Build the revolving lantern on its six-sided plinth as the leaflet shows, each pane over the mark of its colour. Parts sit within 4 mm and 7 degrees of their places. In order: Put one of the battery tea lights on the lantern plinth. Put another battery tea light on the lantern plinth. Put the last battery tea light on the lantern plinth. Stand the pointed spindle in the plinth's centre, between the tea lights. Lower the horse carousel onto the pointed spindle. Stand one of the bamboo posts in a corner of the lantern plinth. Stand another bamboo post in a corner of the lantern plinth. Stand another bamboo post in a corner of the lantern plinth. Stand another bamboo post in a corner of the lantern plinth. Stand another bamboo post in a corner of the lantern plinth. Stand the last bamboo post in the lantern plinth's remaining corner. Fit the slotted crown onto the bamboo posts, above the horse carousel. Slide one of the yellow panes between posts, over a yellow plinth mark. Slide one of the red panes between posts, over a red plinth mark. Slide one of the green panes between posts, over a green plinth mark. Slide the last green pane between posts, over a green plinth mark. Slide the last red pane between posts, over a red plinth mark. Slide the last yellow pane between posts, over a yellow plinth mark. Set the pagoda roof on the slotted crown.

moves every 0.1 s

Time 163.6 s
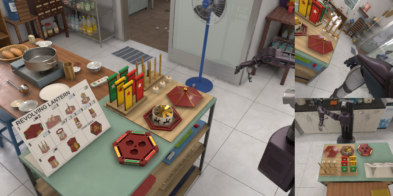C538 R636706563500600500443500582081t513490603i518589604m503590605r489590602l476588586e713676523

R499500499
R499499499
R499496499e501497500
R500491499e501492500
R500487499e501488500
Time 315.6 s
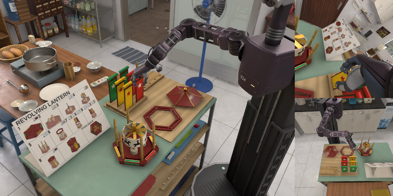C538 R492701542498600502400498495030t513518604i520560605m505560606r492534555l482533550e559647593

R490496558500514500500
R490496557499513500500
R492497559499513500500
R494499559500513499500
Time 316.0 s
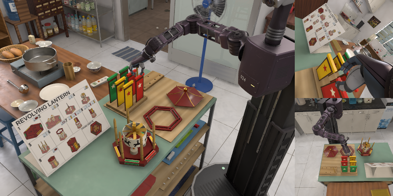C538 R489700566499600501401499514030t513518604i520560605m505560606r492534555l482533550e567644599

R496500559500513499500
R496502558500513500500
R498504559500513500500
R499507558500511500500
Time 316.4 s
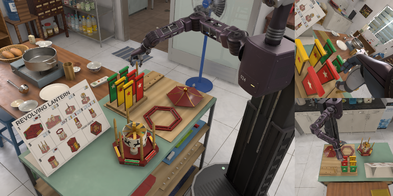C538 R487701590500600501405500531030t513518604i520560605m505560606r492534555l482533550e573642602

R499509558500510500500
R499512555500510500500
R499513548500509500500
R499513540500506500500
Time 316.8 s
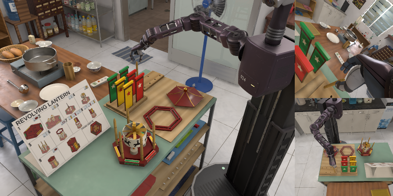C538 R487706612501600500410501543029t513518604i520560605m505560606r492534555l482533550e573642602

R499512528500504501500
R500510517501503501500
R501505507
R501501502
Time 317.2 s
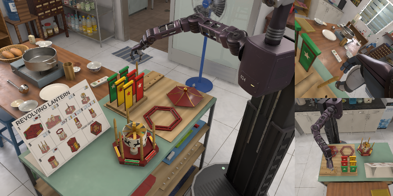C538 R486709618500600500411500546029t513518604i520560605m505560606r492534555l482533550e571644601

R501500499500500500500
hold
hold
R500505498t500505500i500496500m500494500
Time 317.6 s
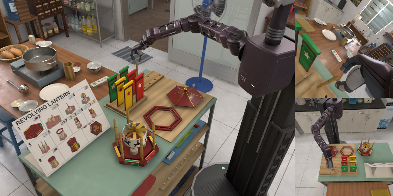C538 R486710619500600500411500546029t513518604i520560605m505560606r492534555l482533550e571644601

R500512497500500499500
R500520497t500505500i500496500m500494500
R500524498t500504500i500496500m500494500
R501526499t500504500i500496500m500494500
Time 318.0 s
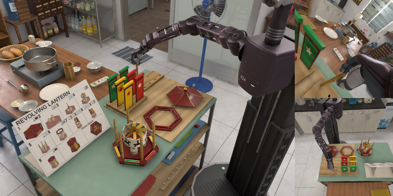C538 R486718618501600500411501546016t513524605i520554605m505552606r492534555l482533550e569647600

R501525499t500504500i500496500m500494499
R501519498t500504500i500496500m500494499
R501512499t500505500i500496500m500495500
R501505498t500505500i500496500m500495500
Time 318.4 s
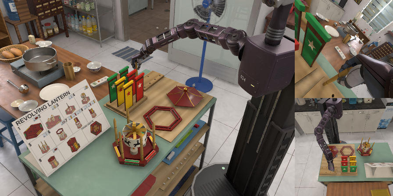C538 R486725618501600500411501546006t513528605i521550605m505545605r492534555l482533550e566650598

Rt500502499i499499500m500500499
Rt500503498i499498499m500500499r500500499l500500499
Rt500505499i499496499m500499500r500500498l500500498
hold
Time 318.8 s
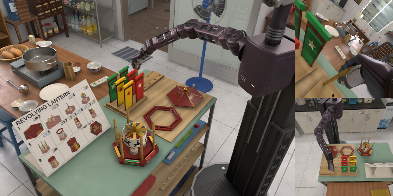C538 R486725618501600500411501546005t512529605i520550606m505544605r492534554l482533549e566651597

Rt501505499r499500498l500500498
hold
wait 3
Rr500501499l500501499e497499499
R501500498
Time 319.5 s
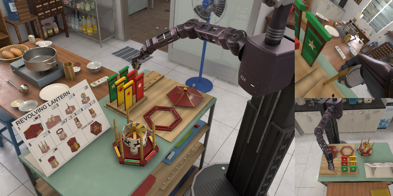C538 R486725618501600500411501546004t512530605i520550606m505543605r491534552l482533547e566650597

hold
hold
hold
R501494499
R501488498
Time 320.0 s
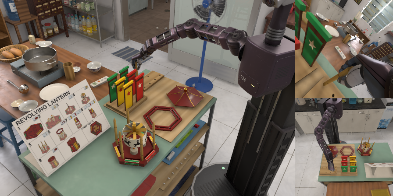C538 R486725618501600500411501546004t512530605i520550606m505543605r491534551l482534546e566650598

R501480498
R502475496500499500500
R508471488500498500500
R515470476500496500500t502505499i499495499
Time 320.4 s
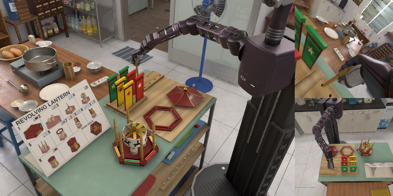C538 R487716616501600500411501545004t512530604i520550606m505543605r491534551l482534546e570646601

R521472463500494500500
R526476454500492500500
R528481448500491500500
R527485446499491500500
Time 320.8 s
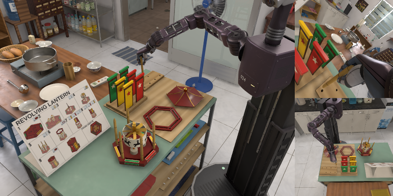C538 R497706600500600501407500536004t513529605i520550606m505543605r491534551l482534546e581639606

R525490445499491499500
R523493443499490499500e506500503
R519496441500489499500
R515499440500489500500
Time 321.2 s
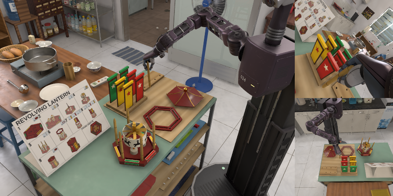C538 R506703578500600501403500523004t513529605i520550606m505543605r491534551l482534546e583638607

R510504439499489500500
R504507440499489499500
R499510440500488499500
R496512440500488500500
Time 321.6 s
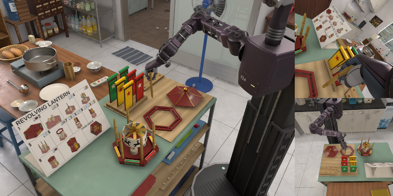C538 R508705554500600500400500508004t513530605i520550606m505543605r491534551l482534546e573643602

R494514441499489500500
R492514441499490500500
R492514441500490500500e463519468
R493513442500491500500e465516465
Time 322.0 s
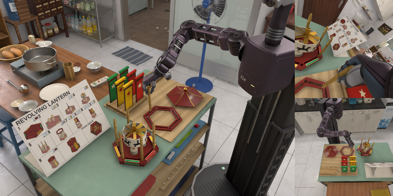C538 R505711531501600500400501493004t513530605i520550606m505543605r491534551l482534546e558651591

R494513441500491500500e468516464
R494512443500492501500e471517461
R496511450500493501500
R497510458499495500500
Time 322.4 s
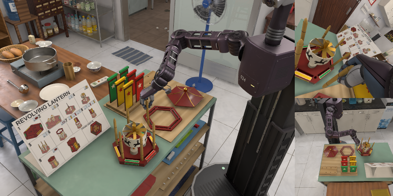C538 R502716508500600500402500482004t513530605i520550606m505543605r491534551l482534546e546657576

R499509469499496500500
R500508480
R501505490
hold
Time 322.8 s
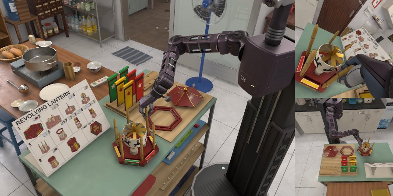C538 R501720499500600500402500478004t513530605i520550606m505543605r491534551l482534546e543661569

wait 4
R501499500
hold
hold
hold
Ri499497499l501499500
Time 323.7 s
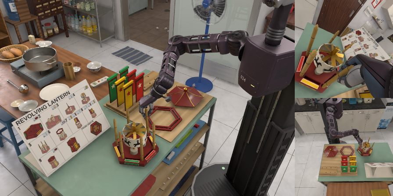C538 R501719499500600499402500478004t513530605i520550606m505543605r491534551l482534546e543661569

hold
hold
hold
Rl501499500
Rt501504499i500498499
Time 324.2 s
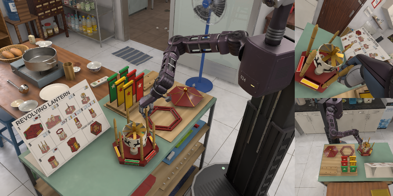C538 R501719499500600499402500478004t513530605i520551606m505543605r491534551l482533547e543661569

hold
hold
hold
R501500501499500502500
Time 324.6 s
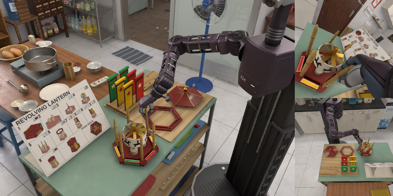C538 R501719499500600499402500478004t513530605i521551606m505543605r491534551l483532547e543661569

R501502502496500504500
R502504503495500504500
R502505503496500502500
R501505503497500501500
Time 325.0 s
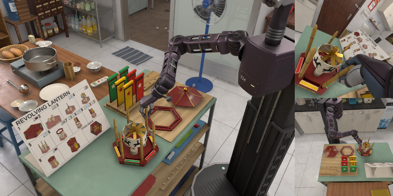C538 R501721501496600494402495479004t513530605i521551606m505543605r491534551l483532547e545662572

R501505502497500500500
R501505502497500500500
R501505502497500499500
R501506501
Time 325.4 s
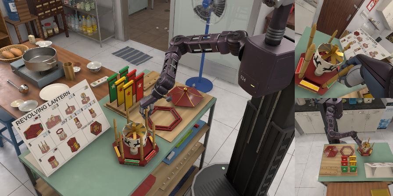C538 R501723501496599490402494479004t513530605i521551606m505543605r491534551l483532547e546663573

R501506500
R501505499499500500500
hold
hold
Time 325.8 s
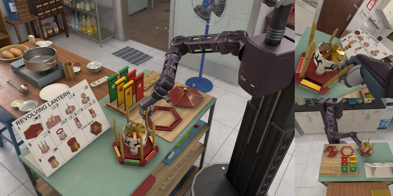C538 R501725501497599489402495479004t513530605i521551606m505543605r491534551l483532547e547664573

Rl500499500
Rt500502500i500499500
Rt500499500i500501500l500501500
R500499499t500497500i500502500m500503500l500501500
R500498499t500495500i500504500m500505500
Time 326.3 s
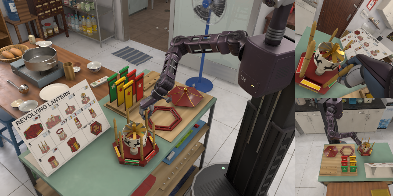C538 R501725502497599489402495479008t513529605i521553606m505544605r491535551l482532547e547664574

R501492499t500489500i499510499m500516500r500500501l500500501
R501485499t500485500i499514499m500521500r500500502
R501473499i499510499l500501503
R502465500r500500502e498482505
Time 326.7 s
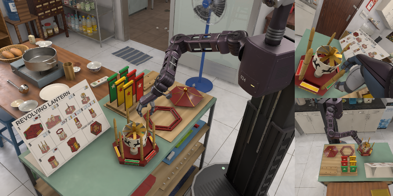C538 R501718501497599488402495479039t513514605i520566605m505565605r491535553l482533549e547662574

R503461501l501500501
R505464504501499500500r500500501l501500501
R513473512
R523484522502498499500r500499501
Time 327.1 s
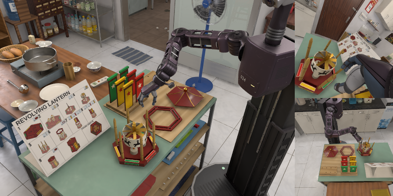C538 R504705505497599489403495478041t513513605i520567605m505566605r491535555l482533550e547655578

R532499532502497499500i500499500
R537512537503497499500
R537524537503497499500
R536531534503496499500
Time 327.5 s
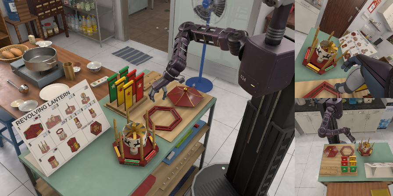C538 R518711520498600493404496473041t513513605i520566605m505566605r492534555l482533550e558652591

R532537530502496499500
R530542528502496499500
R527546525502496500500
R526547524503496500500
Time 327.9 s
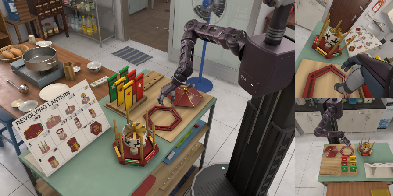C538 R530728531499600496405498468041t513513605i520566605m505566605r492534555l482533550e567652598

R527546525503496499500
R527543526503497499500
R525537524502497500500
R521530520502498500500
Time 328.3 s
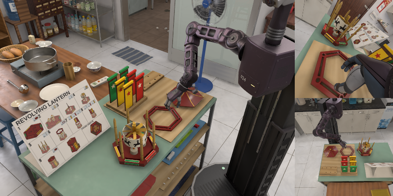C538 R540744541500600499407499464041t513513605i520566605m505566605r492534555l482533550e570655599

R514522514
R509517509
R504509503
R502503500
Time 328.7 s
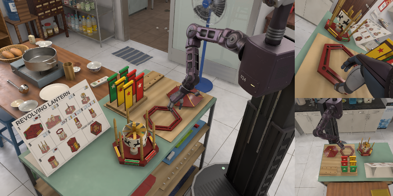C538 R543750545500600500407500463041t513513605i520566605m505566605r492534555l482533550e571657599

hold
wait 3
R499500498
hold
R499500499
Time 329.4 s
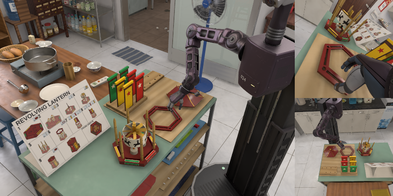C538 R543750544500600500407500463041t513513605i520566605m505566605r492534555l482533550e571657599

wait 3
Rt500499500i500501501m500499500
Rt500494500i499507501m499492497
Rt500486501i496515501m499476482
Rt500481499i494517499m500473466
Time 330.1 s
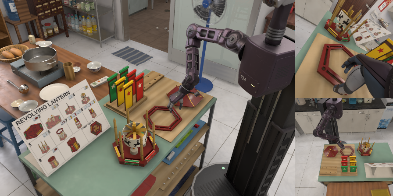C538 R543750545500600500407500463046t513506605i518574607m505554599r492534555l482533550e571657599

Rt500484498i495515497m500483468
Rt500490498i498508498m500494481
Ri498504499m501498492
Rm500499495
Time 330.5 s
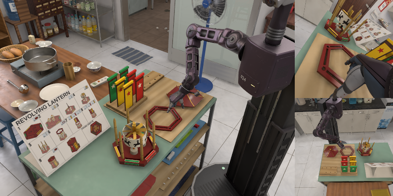C538 R543750545500600500407500463060t513490603i514589604m505537567r492534555l482533550e571657599

Ri499500500m500500496
R500501499t500508500i500492500
R500503499501499500500t500514496i500488495
R501505499t500515490i500487490
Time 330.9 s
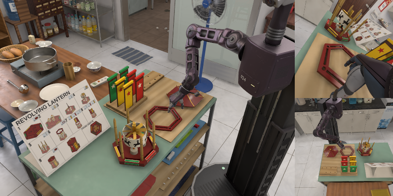C538 R543751545500600500407500463047t513498603i513579604m505537563r492534555l482533550e571657599

R501506499t500512487i500489487e496503497
R500506499t500508493i500493495e496503497
R499505499t499502499i500499500m500500498r500500499l500500499e497503497
R500506499t500502498i500498498m501500500r500500501l499500500
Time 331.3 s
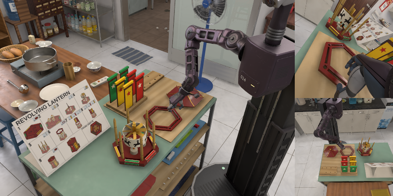C538 R543753545500600501407500463030t513510593i513569594m505537562r492534555l482533550e570659598

R501506499t500501499i500499498m500500499r500500499l500500499
R501506499t500498499i500502498m500500501r500500501l500500501
R500505500t500501499i500499499l501500500
R500506500t500502499
